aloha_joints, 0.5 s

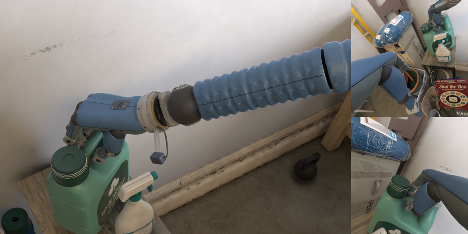R joints 122 -24 -10 66 -35 -5 70, 988 -66 912, 32 7 -95, 94 -17 30, 7, tips 27 56 197, 38 94 200, 7 84 198, -22 83 193. L joints 158 1 -1 121 -7 1 5, 647 279 945, 0 0 -100, -100 0 0, 154, tips 26 17 196, 37 -167 198, 7 -168 200, -22 -169 194. Torso joints 148. Camera 726 486 1749, 7 -65 -75, -98 -19 8
[2.749, 0.024, -0.019, 2.118, -0.118, 0.021, 0.087, 1.00, 0.026, 0.017, 0.196, 0.037, -0.167, 0.198, 0.007, -0.168, 0.200, -0.022, -0.169, 0.194, 2.127, -0.412, -0.166, 1.150, -0.604, -0.079, 1.229, 0.05, 0.027, 0.056, 0.197, 0.038, 0.094, 0.200, 0.007, 0.084, 0.198, -0.022, 0.083, 0.193, 0.148]

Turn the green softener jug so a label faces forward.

[2.749, 0.025, -0.018, 2.117, -0.119, 0.021, 0.087, 1.00, 0.026, 0.017, 0.196, 0.037, -0.167, 0.198, 0.007, -0.168, 0.200, -0.022, -0.169, 0.194, 2.129, -0.437, -0.120, 1.113, -0.923, -0.264, 1.616, 0.00, 0.030, 0.088, 0.185, 0.037, 0.073, 0.192, 0.008, 0.077, 0.194, -0.022, 0.082, 0.192, 0.148]
